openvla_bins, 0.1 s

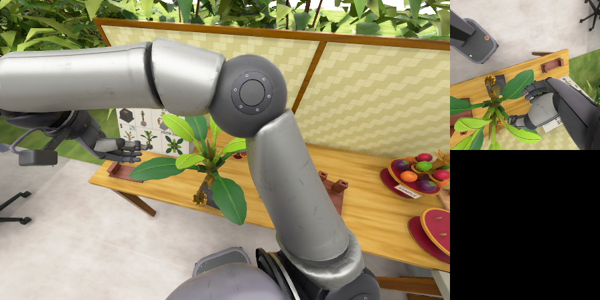R -197 6 345, 75 17 63, -64 40 65, 46, tips 12 10 105, 18 69 105, 3 68 105, -10 69 102. Base. Camera 745, 0 -62 -79

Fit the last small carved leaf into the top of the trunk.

done
